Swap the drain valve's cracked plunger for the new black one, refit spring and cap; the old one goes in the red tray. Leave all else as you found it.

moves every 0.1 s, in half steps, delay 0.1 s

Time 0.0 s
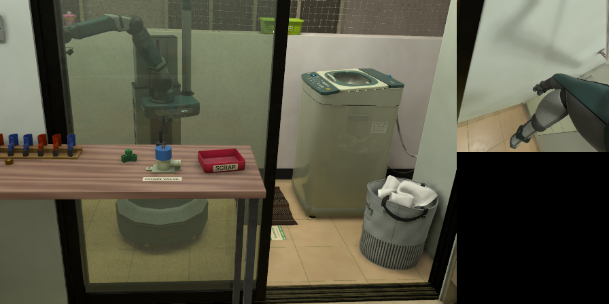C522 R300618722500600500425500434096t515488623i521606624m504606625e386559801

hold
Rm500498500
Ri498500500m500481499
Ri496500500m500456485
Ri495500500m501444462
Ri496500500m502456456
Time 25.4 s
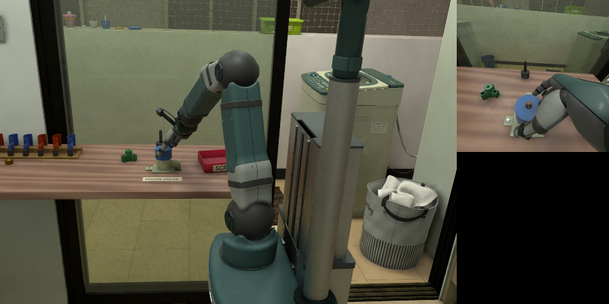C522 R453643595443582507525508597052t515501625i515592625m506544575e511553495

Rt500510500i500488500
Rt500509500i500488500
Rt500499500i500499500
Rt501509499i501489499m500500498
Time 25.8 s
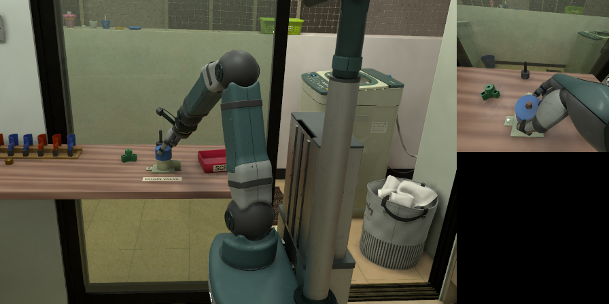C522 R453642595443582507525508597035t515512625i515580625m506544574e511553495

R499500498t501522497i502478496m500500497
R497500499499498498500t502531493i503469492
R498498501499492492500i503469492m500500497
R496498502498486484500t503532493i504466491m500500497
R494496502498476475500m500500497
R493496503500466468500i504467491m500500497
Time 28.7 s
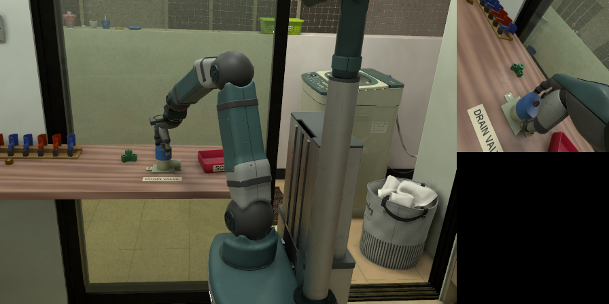C522 R452642590500600500451500587041t510513624i519593625m506545563e509554496

R492500460500494500500t503483500i498504500m500499507
R499498460500496500500t504487500m500498507
R508498462500498500500t503493500i497503500m500499507
R516500465t502499500i496499500m500500505
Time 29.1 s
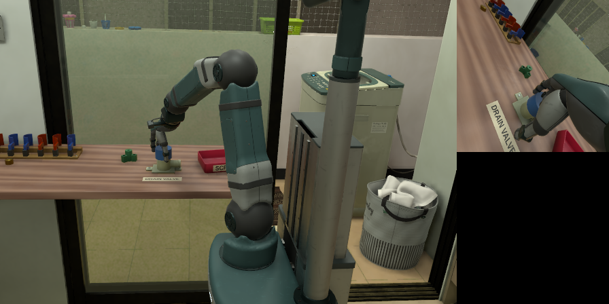C522 R451642583500600500448500586059t513498624i517600625m506543569e510552492

R525500471500502500500
R534498482500504500500i496495501m500501502
R541498494498508501500i495495501
R545500510498510501500i495496501
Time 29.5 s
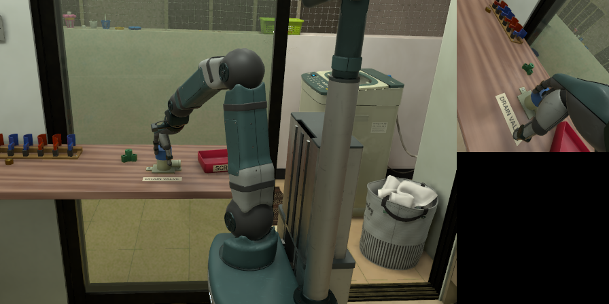C522 R456641577500600501449499586057t515498624i518596626m506544574e514551485

R546502522497512499500i494500499
R538504534497512499500i494505498
R527502541500510500500i496509497
R515500543500506500500i497514497
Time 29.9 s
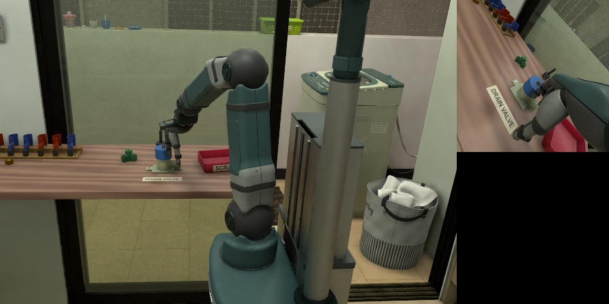C522 R463641582500600500456500590052t515498624i512586627m506544574e515551486

R503500544500504500500i498515497
R486500540i499516497
R474498532500498500500i501513497
R463498521500494500500i502508498
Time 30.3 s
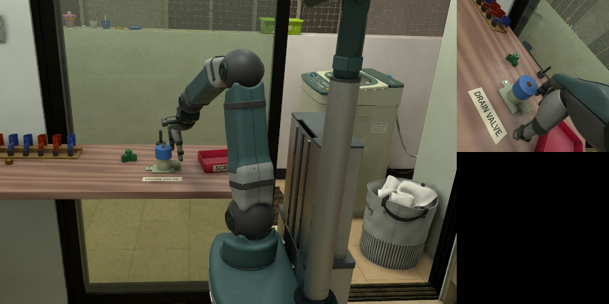C522 R462641590500600499458500591060t515498624i511602624m506544574e512552493

R460498512502492499500i504503499
R464498502502492499500i504500501
R472498494500494500500i504498501
Ri503496502
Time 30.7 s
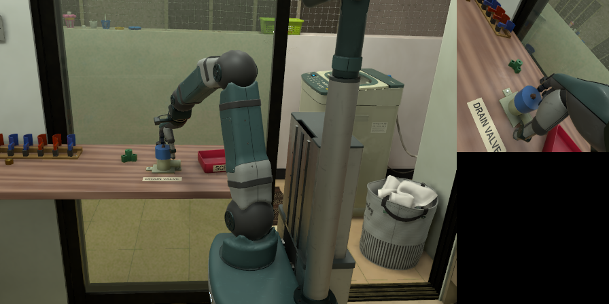C522 R456641591500600500453500589061t515498624i513605623m506544574e510553495

Ri503495502
R497502499i502494502
Ri502493501
Ri501493501
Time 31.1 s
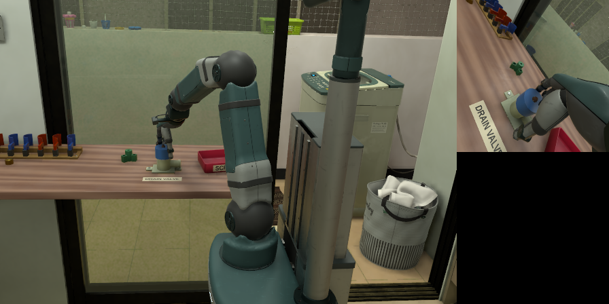C522 R454641591500600500453500588060t515498624i516602624m506544574e509553496

Ri501493501
hold
Ri500493502
Ri500492502
hold
R500500496i500491502
R494498491500498500500i500491502
